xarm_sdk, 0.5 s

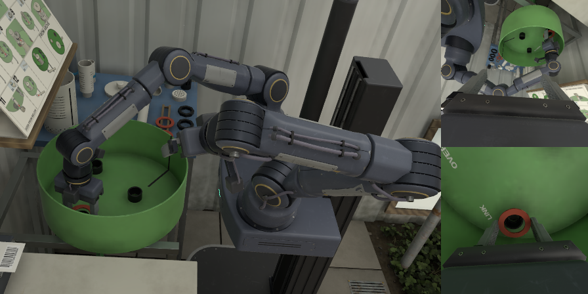R 544 150 824, 0 0 -100, -95 32 0, 64. L 274 272 1182, 26 -63 -73, 93 38 0, 110. Base. Camera 307 965 1749, -9 -77 -63, -99 1 13
right.set_servo_cartesian([544.0, 150.4, 824.3, 180.0, 0.0, -108.8])
right.set_gripper_position(494)
left.set_servo_cartesian([274.0, 272.2, 1181.8, -179.8, 43.1, 112.3])
left.set_gripper_position(850)
base.move(0.0, 0.0, 0.0)

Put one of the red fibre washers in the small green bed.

right.set_servo_cartesian([544.6, 148.3, 807.4, 180.3, 0.2, -108.8])
right.set_gripper_position(471)
base.move(-0.2, -0.1, 0.0)
